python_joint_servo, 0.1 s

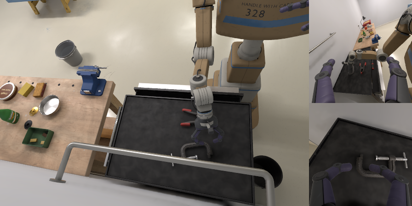R joints 38 -5 6 76 -21 -76 91, 616 -207 190, 59 18 -79, 28 -96 0, 38, tips 0 -27 130, 0 27 131. L joints 131 50 -93 144 -21 -5 -160, 275 7 553, 27 -92 -29, -92 -15 -36, 126, tips 0 75 146, 0 -74 147. Torso joints 648. Camera 806 -251 1029, -39 -25 -89, -17 97 -20
right.servo_j([0.655, -0.091, 0.105, 1.328, -0.363, -1.328, 1.591])
right.gripper.move(0.038)
right.move_thumb(0.000, -0.027, 0.130)
right.move_index(0.000, 0.027, 0.131)
left.servo_j([2.286, 0.877, -1.628, 2.520, -0.371, -0.095, -2.787])
left.gripper.move(0.126)
left.move_thumb(0.000, 0.075, 0.146)
left.move_index(0.000, -0.074, 0.147)
torso.move(0.648)

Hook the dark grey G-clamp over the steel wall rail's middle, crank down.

right.servo_j([0.653, -0.084, 0.096, 1.301, -0.354, -1.298, 1.589])
